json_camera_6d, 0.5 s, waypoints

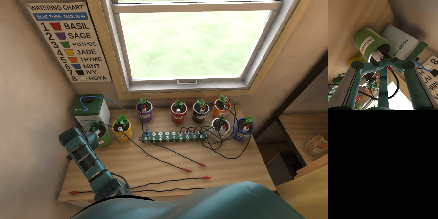R -364 129 816, -17 -18 97, -17 -96 -21, 2, tips 0 -5 145, 10 6 150, -10 6 150. Base. Head -40 52. Camera 874, 0 -62 -78
{"arm": {"position": [-0.364, 0.129, 0.816], "rotation": [-0.970, 0.200, -0.136, -0.169, -0.964, -0.207], "gripper": 0.002, "thumb": [0.000, -0.005, 0.145], "index": [0.010, 0.006, 0.150], "middle": [-0.010, 0.006, 0.150]}, "base": [0.000, 0.000, 0.000], "head": [-0.702, 0.900]}

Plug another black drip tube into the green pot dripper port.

{"arm": {"position": [-0.364, 0.133, 0.821], "rotation": [-0.970, 0.202, -0.136, -0.172, -0.964, -0.200], "gripper": 0.026, "thumb": [0.000, -0.004, 0.144], "index": [-0.026, -0.014, 0.116], "middle": [0.026, -0.014, 0.117]}, "base": [0.000, 0.000, 0.000], "head": [-0.700, 0.900]}
